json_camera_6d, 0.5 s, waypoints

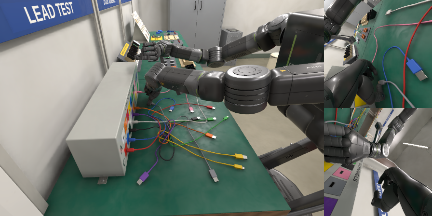R -110 -208 707, -88 26 -39, 46 29 -84, 10, tips 17 29 107, 17 65 108, 6 44 74, -10 40 66, -21 40 60. L -55 -29 802, -38 71 59, -22 55 -80, 16, tips 16 -25 106, 17 -68 108, 7 -44 74, -10 -40 66, -21 -39 60. Base. Camera 431, -2 -83 -56
{"right": {"position": [-0.110, -0.208, 0.707], "rotation": [0.105, 0.921, 0.375, 0.458, 0.290, -0.840], "gripper": 0.010, "thumb": [0.017, 0.029, 0.107], "index": [0.017, 0.065, 0.108], "middle": [0.006, 0.044, 0.074], "ring": [-0.010, 0.040, 0.066], "little": [-0.021, 0.040, 0.060]}, "left": {"position": [-0.055, -0.029, 0.802], "rotation": [0.898, 0.436, 0.057, -0.217, 0.552, -0.805], "gripper": 0.016, "thumb": [0.016, -0.025, 0.106], "index": [0.017, -0.068, 0.108], "middle": [0.007, -0.044, 0.074], "ring": [-0.010, -0.040, 0.066], "little": [-0.021, -0.039, 0.060]}, "base": [0.000, 0.000, 0.000]}

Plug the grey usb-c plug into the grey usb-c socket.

{"right": {"position": [-0.110, -0.208, 0.707], "rotation": [0.106, 0.921, 0.375, 0.459, 0.290, -0.840], "gripper": 0.011, "thumb": [0.017, 0.029, 0.107], "index": [0.017, 0.064, 0.108], "middle": [0.006, 0.044, 0.075], "ring": [-0.010, 0.040, 0.065], "little": [-0.021, 0.040, 0.060]}, "left": {"position": [-0.051, -0.031, 0.812], "rotation": [0.900, 0.430, 0.070, -0.203, 0.557, -0.806], "gripper": 0.016, "thumb": [0.018, -0.025, 0.107], "index": [0.017, -0.068, 0.108], "middle": [0.007, -0.044, 0.074], "ring": [-0.010, -0.040, 0.066], "little": [-0.021, -0.039, 0.060]}, "base": [0.000, 0.000, 0.000]}
